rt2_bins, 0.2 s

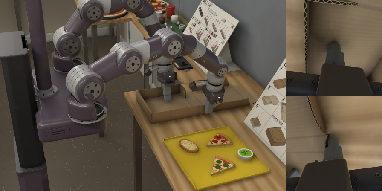R 589 -31 970, -1 20 -98, 1 -98 -20, 0. L 469 140 956, 0 -27 -96, 1 -96 27, 0. Base. Camera -118 -1418 1896, 25 84 -49, 96 -30 -1

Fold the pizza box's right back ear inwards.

0 124 148 126 121 129 128 254 128 128 128 128 128 128 254 128 128 128
